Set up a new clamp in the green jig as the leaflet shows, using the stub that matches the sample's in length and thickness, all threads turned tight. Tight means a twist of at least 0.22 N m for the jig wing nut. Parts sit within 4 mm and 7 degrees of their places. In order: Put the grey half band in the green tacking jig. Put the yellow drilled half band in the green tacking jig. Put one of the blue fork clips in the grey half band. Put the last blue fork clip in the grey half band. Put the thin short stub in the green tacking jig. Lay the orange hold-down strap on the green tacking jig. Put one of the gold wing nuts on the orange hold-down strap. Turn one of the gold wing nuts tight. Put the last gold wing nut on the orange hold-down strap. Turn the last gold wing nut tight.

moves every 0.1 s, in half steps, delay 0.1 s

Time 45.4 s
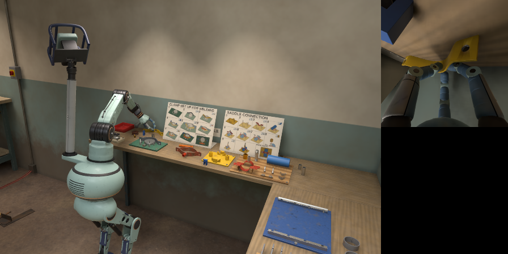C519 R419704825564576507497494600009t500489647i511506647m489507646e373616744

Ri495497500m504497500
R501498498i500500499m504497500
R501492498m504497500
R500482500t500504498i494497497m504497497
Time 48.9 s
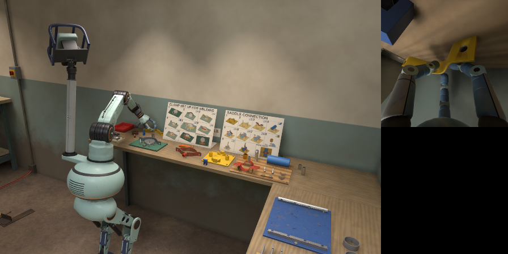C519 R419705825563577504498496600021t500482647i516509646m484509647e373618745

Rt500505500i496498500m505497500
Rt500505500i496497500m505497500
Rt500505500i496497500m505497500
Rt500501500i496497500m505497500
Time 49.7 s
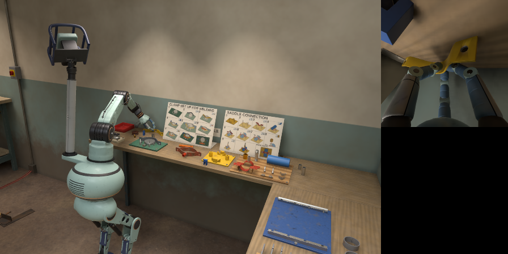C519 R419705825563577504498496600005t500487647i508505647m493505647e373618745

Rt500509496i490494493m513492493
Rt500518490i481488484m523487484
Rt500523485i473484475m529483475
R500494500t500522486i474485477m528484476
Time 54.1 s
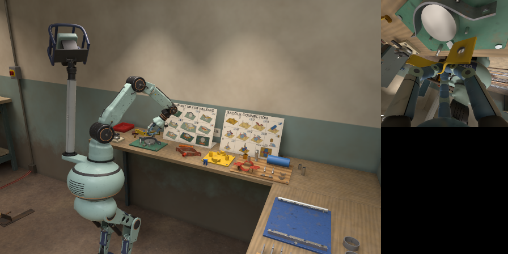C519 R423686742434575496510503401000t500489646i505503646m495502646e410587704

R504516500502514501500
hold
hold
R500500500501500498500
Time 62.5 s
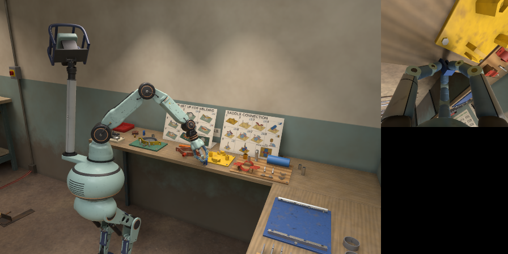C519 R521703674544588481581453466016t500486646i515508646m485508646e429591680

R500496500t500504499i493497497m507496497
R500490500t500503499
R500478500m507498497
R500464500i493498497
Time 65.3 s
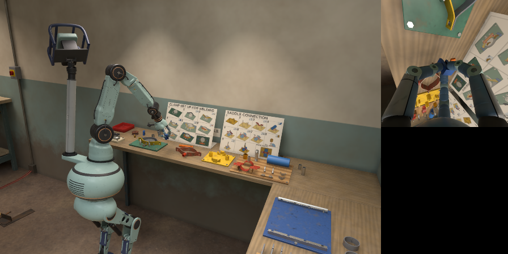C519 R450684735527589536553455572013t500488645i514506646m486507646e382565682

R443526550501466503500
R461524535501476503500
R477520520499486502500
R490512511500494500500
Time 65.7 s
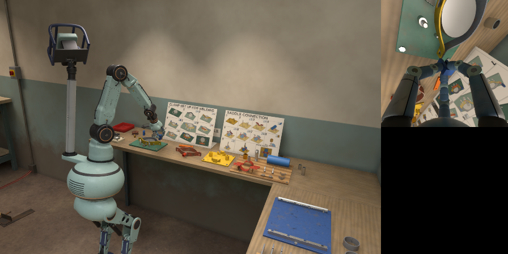C519 R440689743519590539539456581013t500488645i514506646m486507646e384566685

R498502504502498501500
hold
hold
R499512502501502503500i492499497
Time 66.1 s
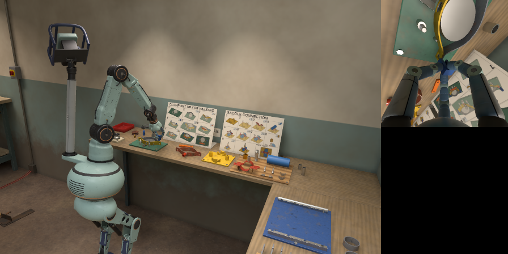C519 R440690743519590540539456581013t500488645i514506646m486507646e384566686

R499524502503502504500
R500524500
R500518500
R498512499
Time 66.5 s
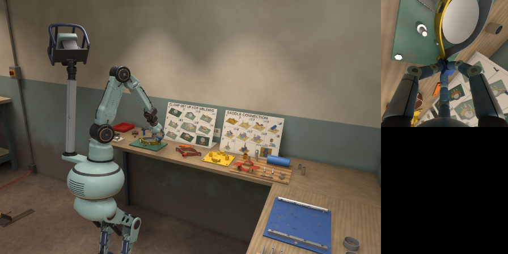C519 R440694744518589541540455580013t500488645i514507646m486507646e388568688

R498510499
R500510500
R501510498m508499497
hold
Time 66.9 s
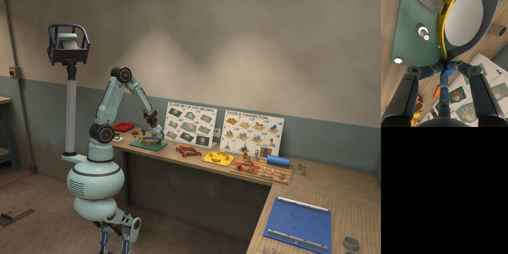C519 R440697744518589541540455580013t500488645i514507646m486507646e389569690

hold
R500500500
Rt500501500
Ri494499498m506499498
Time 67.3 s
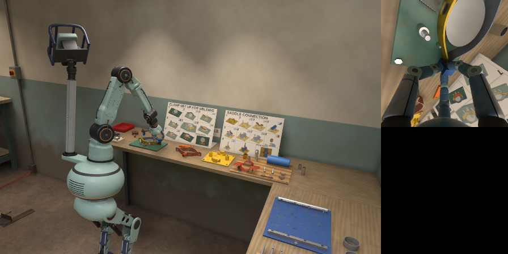C519 R440697743518589541540455580013t500488645i514507646m486507646e389569690

Rt500501500i498500499m502500499
Rt500499500i501501500m499501500
Rt500496500i503502500m497502500
Rt500494500i504502500m496502500
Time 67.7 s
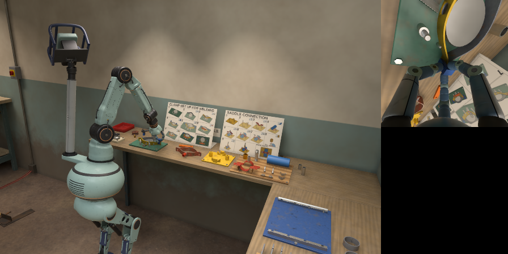C519 R440697743518589541540455580016t500487645i516508646m485508646e389569690

Rt500490501i507504500m493504500
Rt500492501i505504500m495503500
Rt500494501
hold
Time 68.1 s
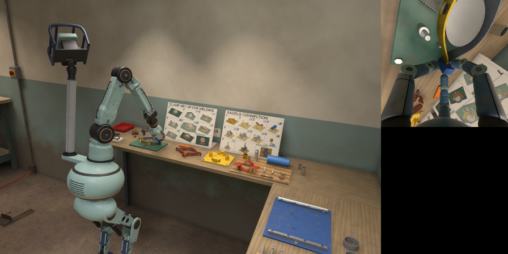C519 R440697743518589541540455580032t500477646i521512646m479512646e389569690

hold
Rt500499500
R500494500
R500486500
R500478500
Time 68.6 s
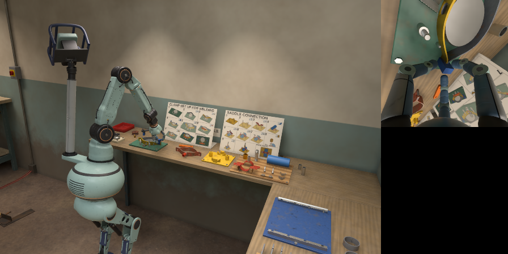C519 R440695743518589541540455580033t500476646i522512646m479512646e388568689

R498468504
R491450514501490498500
R480436528499476497500
R462446553493454492500
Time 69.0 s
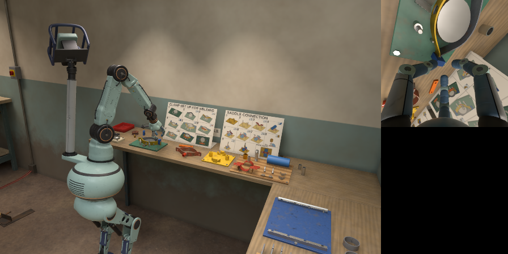C519 R437685747515589542532455583033t500476646i522512646m478512646e382565684

R445460578485430489500
R436476591479414488500
R435488593473408483500
R434494591468410478500
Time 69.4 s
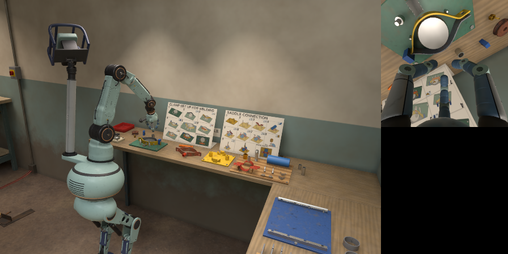C519 R424679764502594533474469591033t500476646i522513646m478512646e381567690

R432498591466410473500
R433502590467414467500
R433504588465420461500
R430510591464422454500
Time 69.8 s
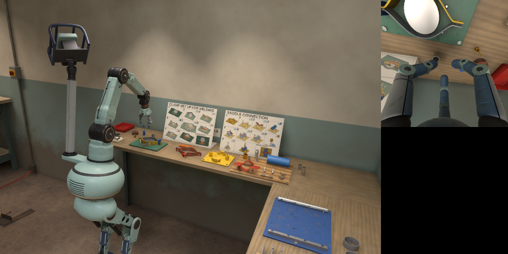C519 R410679784513599509419505559033t500476646i522513646m478512646e379574706

R431518589466428450500
R438526579471438450500
R447532563477452456500
R464532543484468468500
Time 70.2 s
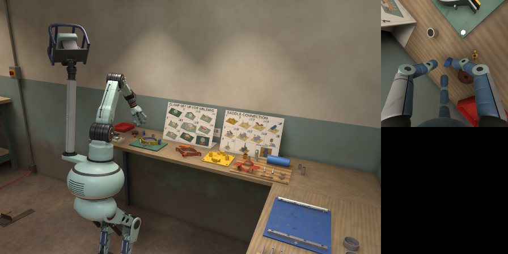C519 R398684801545589500411544512033t500476646i522513646m478512646e369587724

R478528527488480479500
R492518512
R498508504499498497500
hold
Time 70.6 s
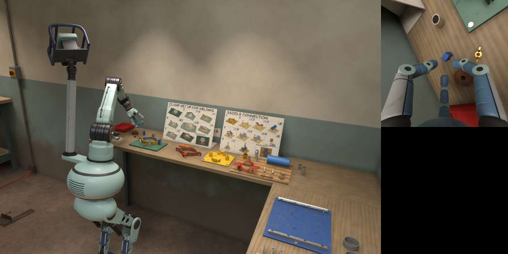C519 R395687805553585499415553501033t500476646i522513646m478512646e365592730

hold
Rt500494500i504503500m495503500
R500500500
Ri504502500
hold
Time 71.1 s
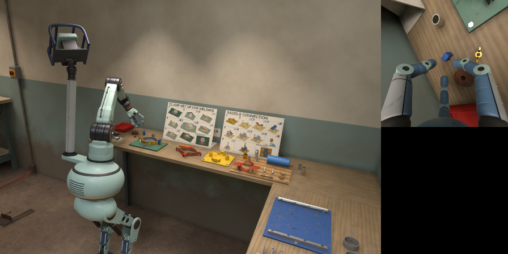C519 R395687805553585500415553501042t500470646i525515646m475514646e365592730

R503504499
R521526501500508500500
R540548504500514500500
R541554502500510500500
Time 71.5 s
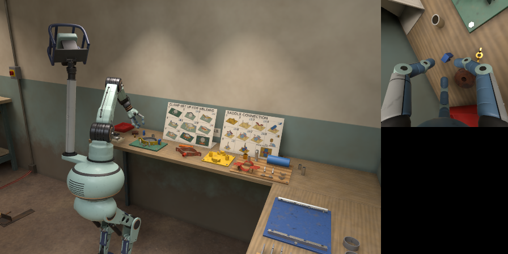C519 R398691804553585497415553505045t500470646i526515646m474515646e367596732

R534548499
R521534497
R514522498
R507512499500500500500
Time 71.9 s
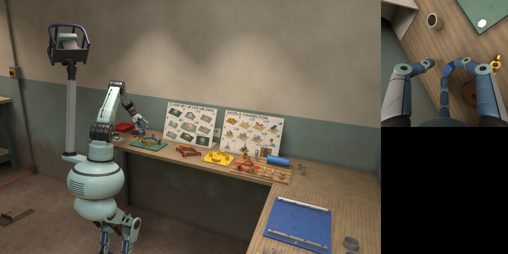C519 R404700804553585496416553507045t500470646i526515646m474515646e370600735

hold
hold
hold
R498496499t500504500i496498500m504498500
R498494499
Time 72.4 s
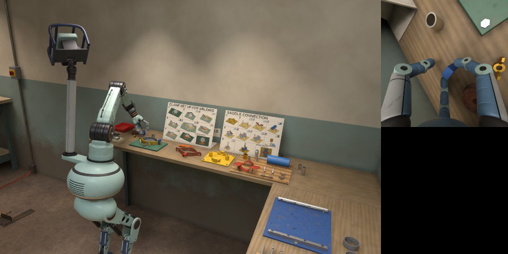C519 R405701804553585496416553507044t500470646i526515646m474515646e370600735

Rt500504500i496498500m504498500
Rt500501500
Rt500505499i494496498m506497498
Rt500501500i498499500m502499500
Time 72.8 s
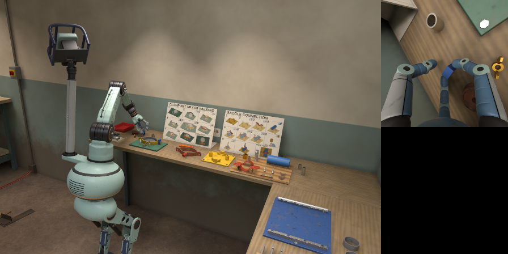C519 R405701804553585496416553507035t500474646i522513646m478513646e370599735

Rt500503500i497498500m503499500
Rt500503501i498499501m502499501
Ri497498501m503498501
Rt500504500i501500500m499500500
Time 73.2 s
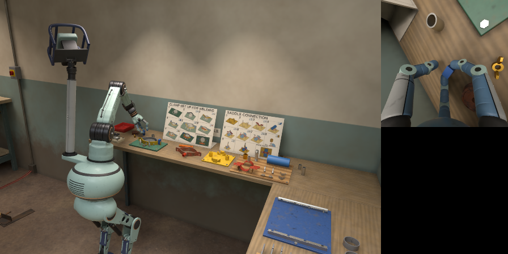C519 R405701804553585496416553507027t500479647i519511647m481511647e370599735

Rt500502499i496498498m503499498
Rt500504497i492496496m507496496
Rt500506497i489494495m511494495
hold
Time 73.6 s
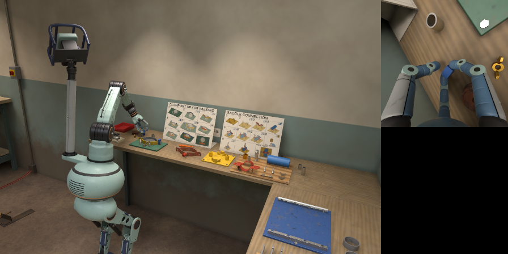C519 R405701804553585496416553507021t500483644i518508646m482508645e370599735

hold
hold
Ri490498496
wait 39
R500498500
R500492500
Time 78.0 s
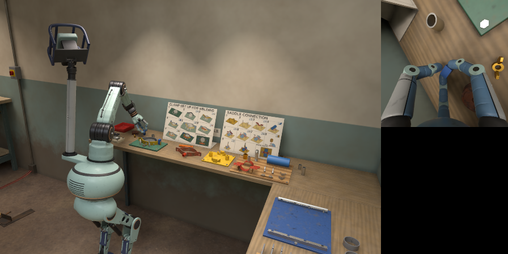C519 R405701804553585496416553507018t500486643i518506645m482507645e370599735

R500482500
R500470500
R500462500
R500454500
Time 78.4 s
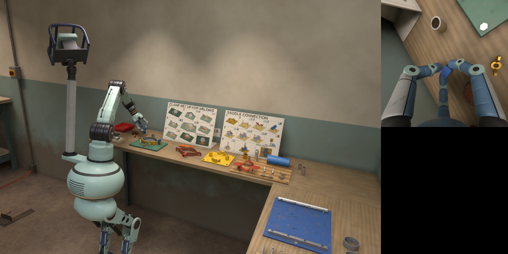C519 R405695804553585496416553507018t500486643i518506645m482507645e370597733

R500452500
R500468500
hold
R499498502
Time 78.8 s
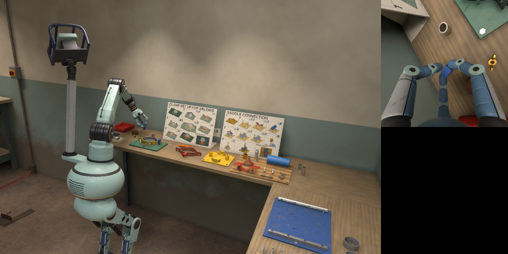C519 R405688804553585496416553507018t500486643i518506645m482507645e370594731

hold
hold
R499484475499506502500
R497468445500514504500
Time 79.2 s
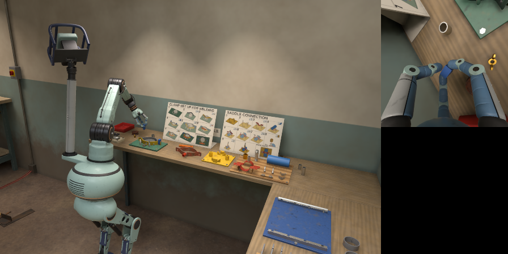C519 R405687802552585494415553508018t500486643i518506645m482507645e370592730

R496468416500522504500
R496480398499530506500
R495492391499534506500
R496504394498532508500
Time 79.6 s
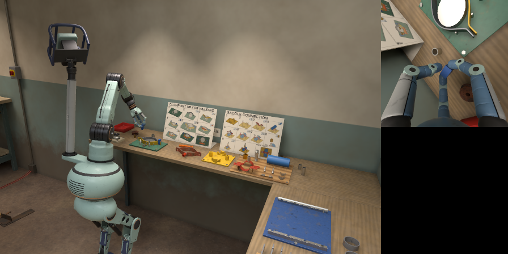C519 R403682782547587486417549526018t500486643i518506645m482506645e371581718

R496514407499528506500
R497522432500522504500
R498526457498514504500
R499524475498508504500
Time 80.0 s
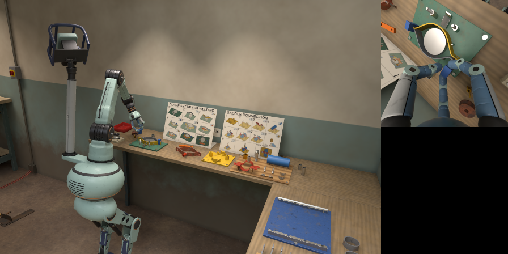C519 R403687766541589479420546539018t500486643i518506645m482506645e372577712

R499514488499504502500
hold
hold
hold
R502508501500500504500
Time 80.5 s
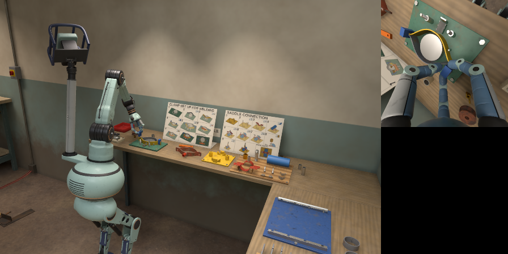C519 R402689764540589478421546540018t500486643i518506645m482506645e372577712

R504516502501500507500
R502518501501500507500
R500516500
R501516498
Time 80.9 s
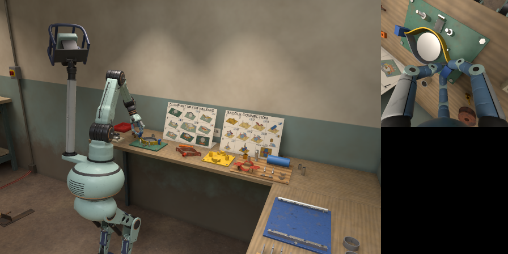C519 R403692764536591478419542540018t500486643i517506645m482506645e374578714

R500516500
R500516500
R500514500
hold
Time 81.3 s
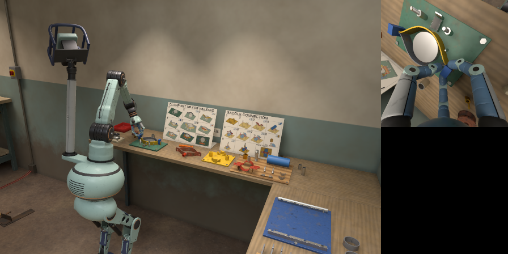C519 R403696764536591478419542540018t500486643i517506645m482506645e374580715

hold
R500500500
hold
Rt500499500
Rt500496501i494500498m506500498
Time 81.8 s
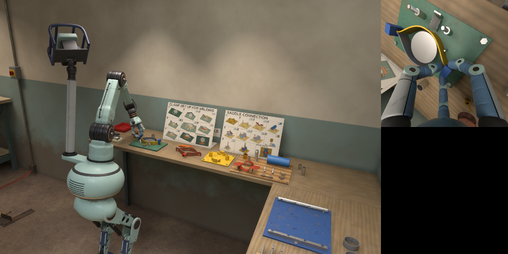C519 R403696764536591478419542540018t500486643i517506645m482506645e374580716

Rt500490502i501505500m499504500
Rt500487503i506507501m494507501
Ri507507501m494507501
Ri506505501m495505501
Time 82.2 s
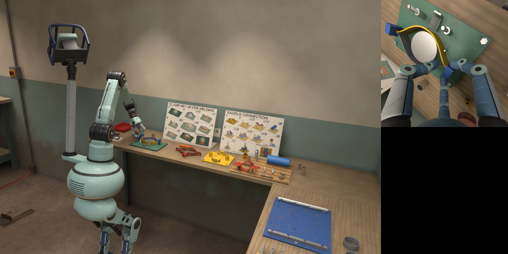C519 R403696764536591478419542540035t500474646i522512646m478512646e374580716

R499498502i503502500
R499488502m499501500
R500476500
R501458498i499500500
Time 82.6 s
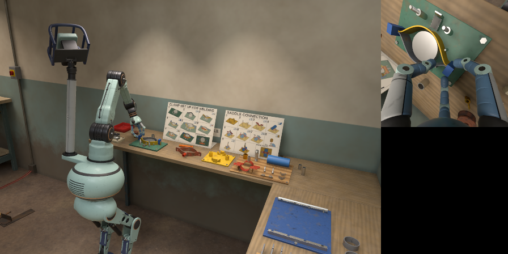C519 R403693764536591478419542540041t500472647i525514646m476514646e374579714

R500444500
R500434500
R500434500
R500458500
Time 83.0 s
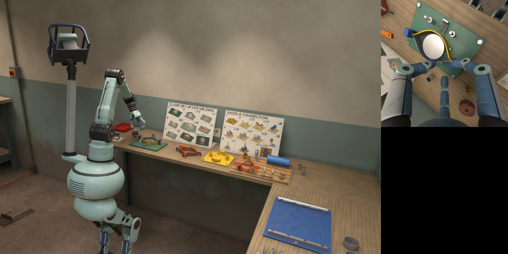C519 R403680764536591478419542540040t500472647i524514646m475514646e373574707

hold
hold
hold
R500500500
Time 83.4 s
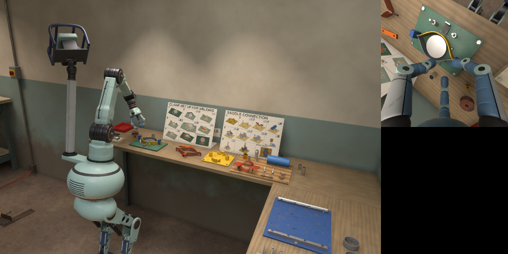C519 R403678764536591478419542540040t500472647i524514646m475514646e373573706

B500499500
B500497500
B500494500
B499492500
B499490500
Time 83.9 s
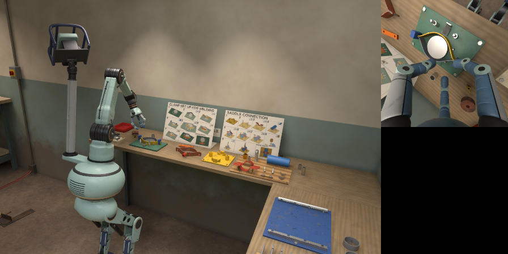C519 R405678763536591478419542540040t500472647i524514646m475514646e374573705

B499488500
B499486500
B499484500
B498482500
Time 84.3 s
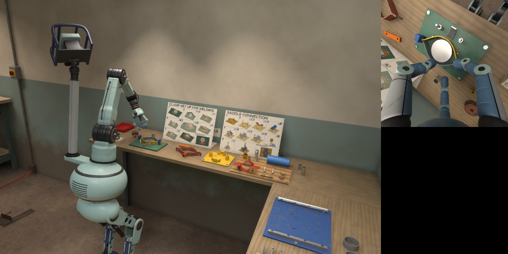C519 R410678760536591478419542540040t500472647i524514646m475514646e380573702

B498481501
B498479501
B498476500
B498474500
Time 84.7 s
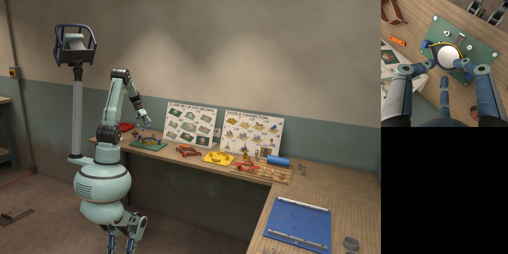C519 R418678755536591478419542540040t500472647i524514646m475514646e388573697

B498473500
B498472500
B498470500
B498469501
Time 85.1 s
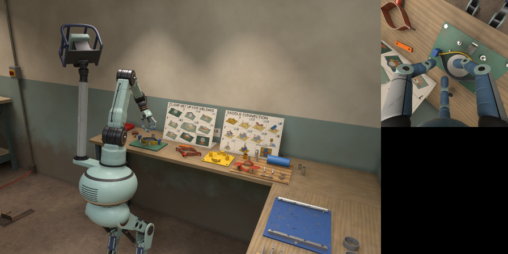C519 R428678749536591478419542540040t500472647i524514646m475514646e399573691

B497468501
B497466500
B497464500
B497463500
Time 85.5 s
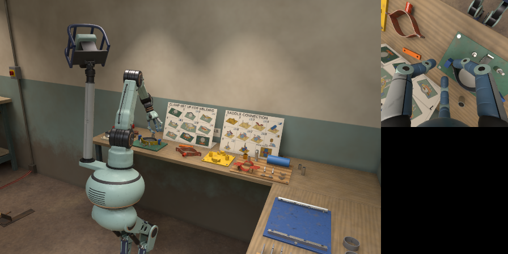C519 R441678741536591478419542540040t500472647i524514646m475514646e411573683

B497463500
B497463501
B497462501
B497460500
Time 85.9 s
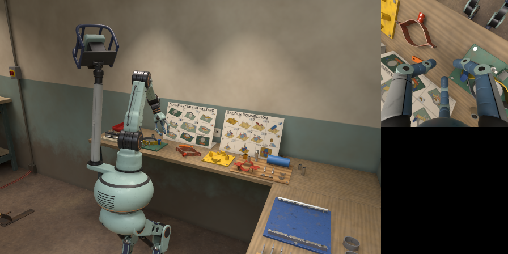C519 R455678733536591478419542540040t500472647i524514646m475514646e425573675

B497460500
B497460501
B497460501
B497460500
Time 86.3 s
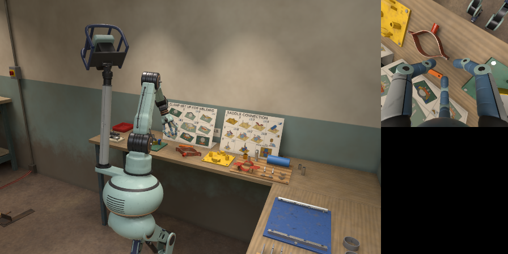C519 R471678724536591478418542540040t500472647i524514646m475514646e441573666

B497460500
B496460500
B496461501
B497461501
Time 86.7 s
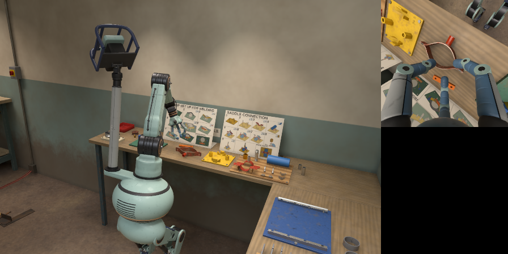C519 R486678715536591478418542540040t500472647i524514646m475514646e456573657

B497461500
R502500501 B497462500
B497463500
B497464501
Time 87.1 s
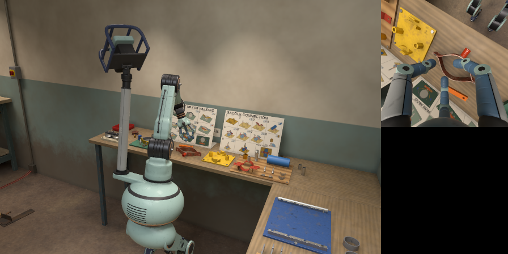C519 R500678706536591478418542540040t500472647i524514646m475514646e470573649

B497464501
B498465500
B498466500
B497469500
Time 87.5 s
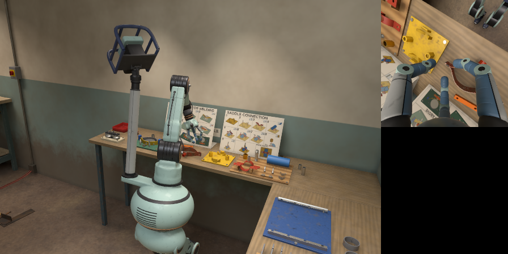C519 R514678699536591478418542539040t500472647i524514646m475514646e484573641

B497470500
B498472500
B498473501
B498474501
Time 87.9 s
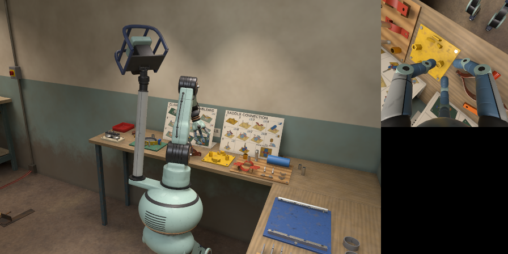C519 R524678693536591478418542539040t500472647i524514646m475514646e495573634

B498476500
B498478500
B498480500
B499482500
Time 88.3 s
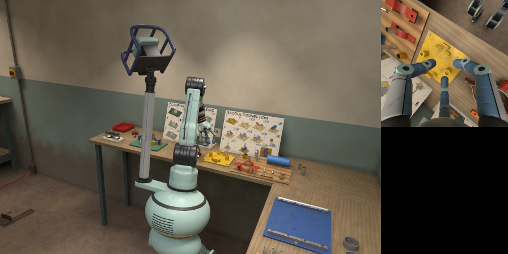C519 R533678687536591478418542539040t500472647i524514646m475514646e503573629

B499484500
B499486500
B499488500
B499490500
